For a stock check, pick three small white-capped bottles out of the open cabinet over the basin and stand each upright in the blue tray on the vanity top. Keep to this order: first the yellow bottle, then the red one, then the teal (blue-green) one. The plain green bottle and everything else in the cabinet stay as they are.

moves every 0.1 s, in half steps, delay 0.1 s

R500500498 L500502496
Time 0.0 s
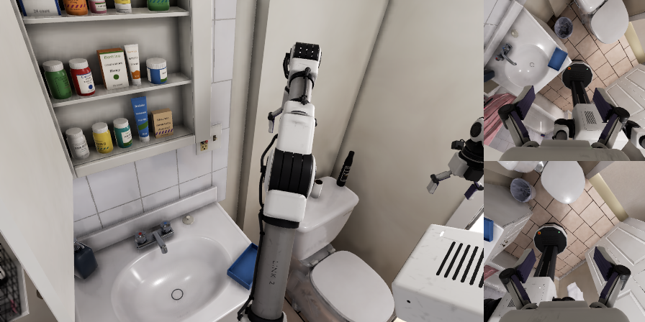C537 R663641408500600500598500482096e649587330 L541610430500600500598500482096e529593362

R500506498 L500506496
R500516498e500516502 L500516498e500518504
R498530496e500532502 L500530498e502536506
R498544498e500544502 L498546498e500544502
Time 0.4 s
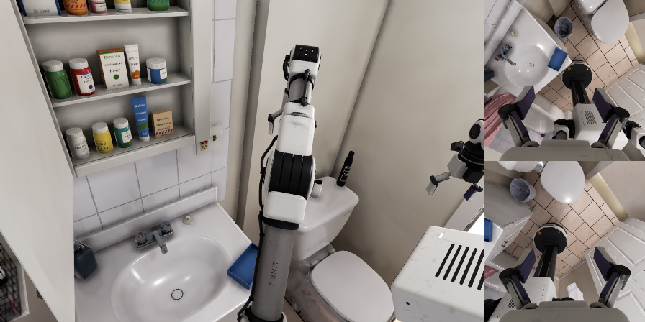C537 R663643408500600500598500482096e650588331 L541612430500600500598500482096e529593361

R500556498e500544502 L498556498e498540492
R500552498e500544502 L498550496e498540496
R500546496e500544502 L500546496e500542498
R498542496e500544502 L500544496e500544500
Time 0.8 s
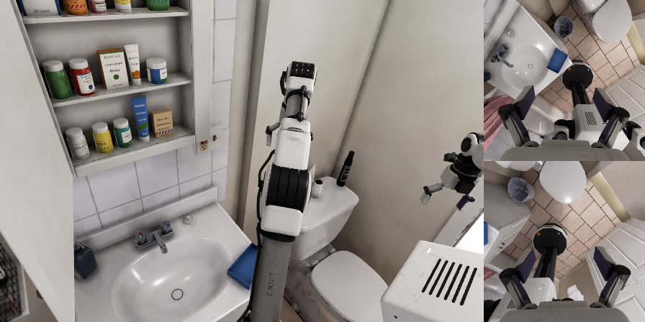C537 R663653408500600500598500482096e650597330 L541623430500600500598500482096e529602360

R498542498e500544502 L500542496e502546502
R500544498e500544502 L500542496e500546502
R500544498e500544502 L500544498e500546502
R500542496e500544502 L500542498e500544504
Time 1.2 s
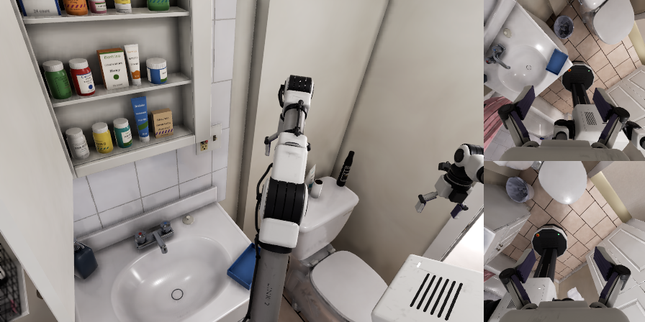C537 R663662408500600500598500482096e649606330 L541632430500600500598500482096e529611360

R500542498e500544502 L500542498e500546504
R500538498e500544502 L498538496e502548506
R500524498e500538502 L498526496e501546512
R498510496
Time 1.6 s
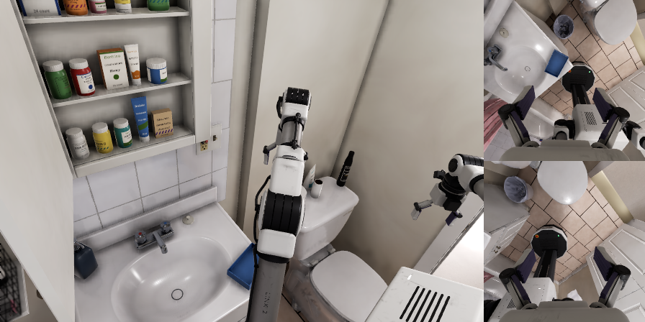C537 R663670408500600500598500482096e650615331 L541640430500600500598500482096e529620361

L500502498
hold
hold
hold
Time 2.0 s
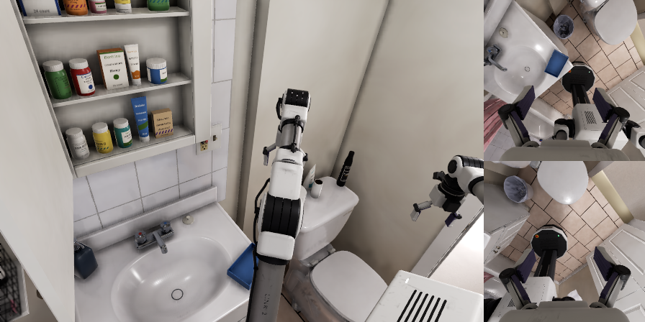C537 R663670408500600500598500482096e649617330 L541640430500600500598500482096e529623362

L482498495504494500500
L460492492508486498493
L438482489512480499500
L425478488516476499492
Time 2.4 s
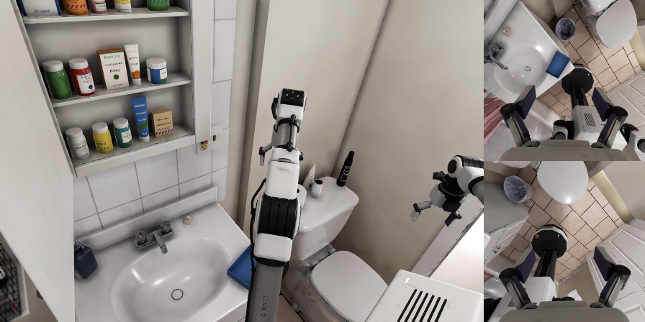C537 R663671408500600500598500482096e649617330 L536639429500600503599500489089e526621359

L419478488518472501500
L417478488518470501495
L414476490518470501500
L412474492520470503496
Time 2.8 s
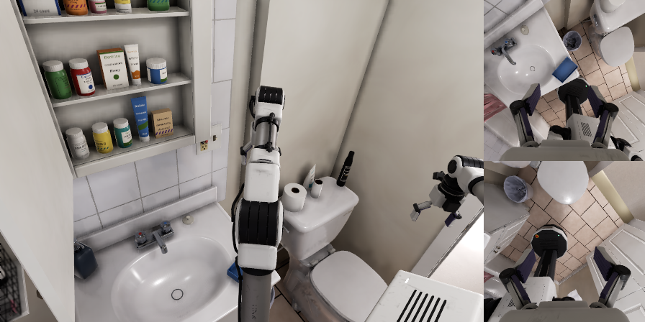C537 R663671408500600500598500482096e649617330 L519634427499599515600500509080e516615350

L414474492518470505500
L414474492518468507495
L412472494518466507500
L412472496516466509496
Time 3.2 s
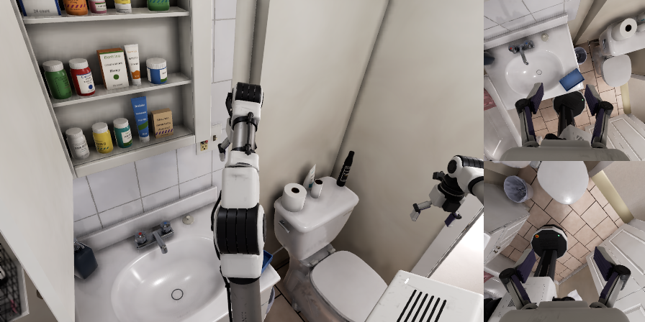C537 R663671408500600500598500482096e649617330 L501629426492596526595500530071e506613343

L412472496516466509500
L412472496514466509496
L412472494513466511500
L410472491513464513495
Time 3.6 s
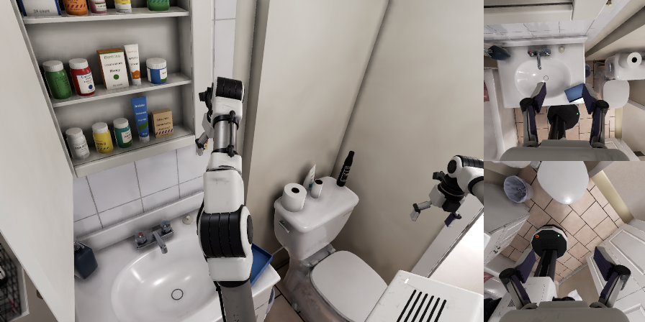C537 R663671408500600500598500482096e649617330 L483623426480592533585500552063e499614341

L412474490513464515500
L413474488513466515496
L411476485513468515500
L407478483513468517497
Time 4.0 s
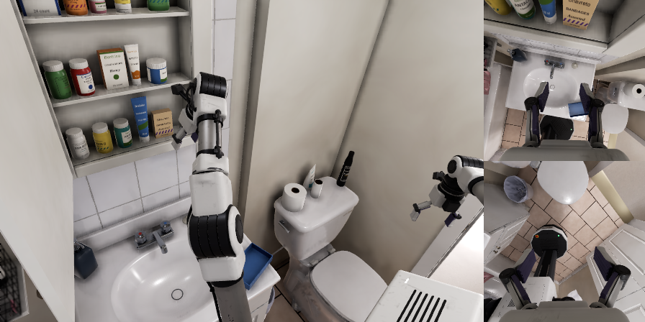C537 R663671408500600500598500482096e649617330 L465617424465587535570501571054e494616342

L403480483513470517500
L401482483513474519500
L399484483511476519500
L397484485511480521497
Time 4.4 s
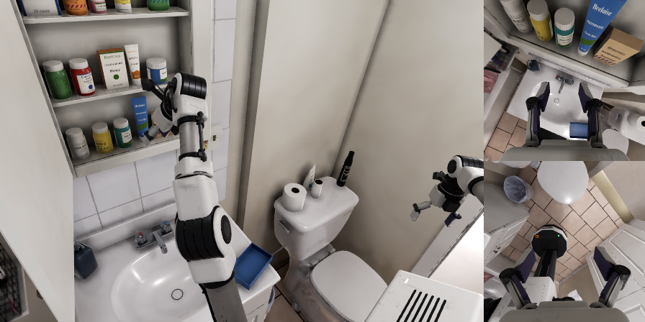C537 R663671408500600500598500482096e649617330 L445613421449579534555500583051e488618342

L404486489511484519500
L420492492509488516500
L440494493507492512500
R502502498 L462494496503496510500
